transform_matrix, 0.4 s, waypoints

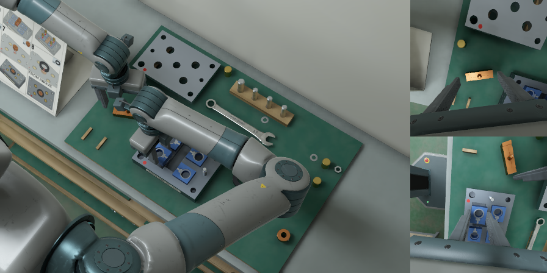R 438 -29 83, -1 0 -100, 100 -1 -1, 40. L 501 130 65, 0 0 -100, 42 -91 0, 98. Base. Camera -10 -527 1658, 32 25 -92, 57 -82 -3
right matrix: 0.013 1.000 -0.007 0.438 1.000 -0.013 -0.002 -0.029 -0.002 -0.007 -1.000 0.083; gripper: 0.040
left matrix: 0.908 0.419 -0.002 0.501 0.419 -0.908 0.001 0.130 -0.001 -0.002 -1.000 0.065; gripper: 0.098
base: 0.000 0.000 0.000

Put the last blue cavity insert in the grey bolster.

right matrix: 0.007 1.000 -0.003 0.437 1.000 -0.007 0.005 -0.028 0.005 -0.003 -1.000 0.078; gripper: 0.029
left matrix: 0.908 0.419 -0.001 0.500 0.419 -0.908 0.002 0.129 0.000 -0.002 -1.000 0.066
